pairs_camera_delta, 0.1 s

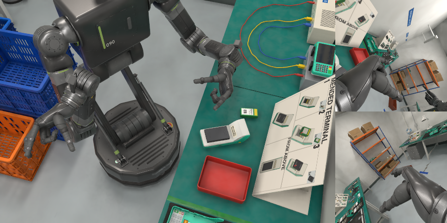R -323 107 891, 13 96 -24, -99 12 -9, 96, tips 15 -12 123, 24 105 124, 6 106 125, -10 40 66, -21 39 60. L 132 -58 1091, -84 39 -38, -52 -78 35, 72, tips 15 12 123, 15 -105 124, 6 -44 75, -10 -40 67, -21 -39 60. Base. Camera 1140, -4 -54 -84

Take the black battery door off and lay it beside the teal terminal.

R: position x=+17 y=-18 z=-11 rotation rx=-12.9 ry=-5.9 rz=+5.0 thumb thumb_x=+0 thumb_y=+0 thumb_z=+0 index index_x=+0 index_y=+0 index_z=+0 middle middle_x=+0 middle_y=+0 middle_z=+0 ring ring_x=+0 ring_y=+0 ring_z=+0 little little_x=-1 little_y=+0 little_z=+0 | L: position x=+0 y=+0 z=+0 rotation rx=+0.0 ry=-0.1 rz=+0.0 grip=-1 thumb thumb_x=+0 thumb_y=+0 thumb_z=+0 index index_x=+0 index_y=+0 index_z=+1 middle middle_x=+0 middle_y=+0 middle_z=+0 ring ring_x=+0 ring_y=+0 ring_z=+0 little little_x=+0 little_y=+0 little_z=+0 | base forward=+0 left=+0 turn_left=+0.0
